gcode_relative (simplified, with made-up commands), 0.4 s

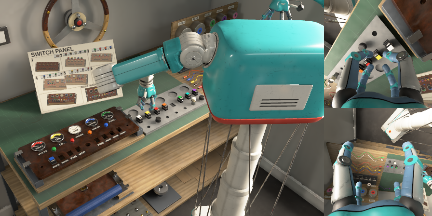R 387 -160 474, 0 0 -100, 0 100 0, 126, tips 0 -73 123, 72 0 123, 0 72 123, -72 0 123. L 289 400 106, 3 -5 -100, -58 81 -6, 35, tips 0 24 123, 24 0 123, 0 -24 123, -24 0 123. Base. Camera -996 509 1111, 78 -11 -62, -9 -99 6

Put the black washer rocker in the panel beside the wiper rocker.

T2 G91 G1 X59.1 Y-73.9 Z-7.5 A0.7 B0.5 C0.0 S35.2
